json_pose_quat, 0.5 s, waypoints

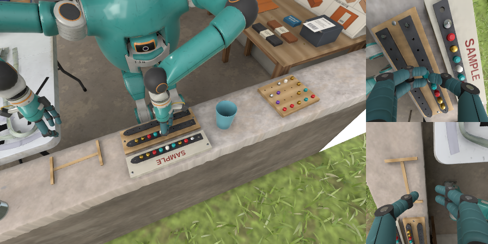R 381 -398 122, -1 1 -100, -100 0 1, 33, tips 0 -25 145, 12 24 146, -12 24 147. L 479 -37 51, -1 1 -100, 91 -42 -1, 2, tips 0 11 129, 12 -9 131, -12 -8 131. Base. Camera 901 -101 679, -55 16 -82, 36 93 -5
{"right": {"position": [0.381, -0.398, 0.122], "rotation": [0.002, -0.706, 0.708, 0.007], "gripper": 0.033, "thumb": [0.000, -0.025, 0.145], "index": [0.012, 0.024, 0.146], "middle": [-0.012, 0.024, 0.147]}, "left": {"position": [0.479, -0.037, 0.051], "rotation": [0.007, -0.841, -0.540, 0.000], "gripper": 0.002, "thumb": [0.000, 0.011, 0.129], "index": [0.012, -0.009, 0.131], "middle": [-0.012, -0.008, 0.131]}, "base": [0.000, 0.000, 0.000]}

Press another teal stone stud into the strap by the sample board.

{"right": {"thumb": [0.000, -0.026, 0.145]}, "left": {"position": [0.479, -0.039, 0.044], "rotation": [0.005, -0.842, -0.540, -0.001], "gripper": 0.000, "thumb": [0.000, 0.009, 0.128], "index": [0.012, -0.007, 0.130], "middle": [-0.012, -0.006, 0.130]}}
